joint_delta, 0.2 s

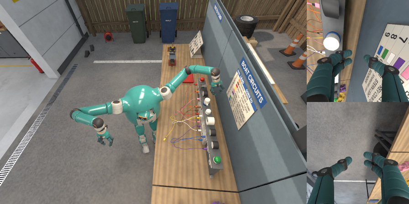R joints 125 109 -80 126 110 -100 -27, 341 -369 1156, 21 -9 -97, 33 94 -2, 28, tips 0 -23 145, 12 22 147, -12 22 147. L joints 102 138 -71 95 99 -99 -124, 222 673 1188, 22 24 -95, 24 93 29, 27, tips 0 23 145, 12 -22 146, -12 -22 147. Torso joints 466. Base. Camera 887 -97 2197, -60 15 -78, 32 95 -7

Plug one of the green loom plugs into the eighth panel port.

R499499499499499501499500t500501500i500500500m500500500 L498503495498497503486499t500500500i500500500m500500500 B500500500
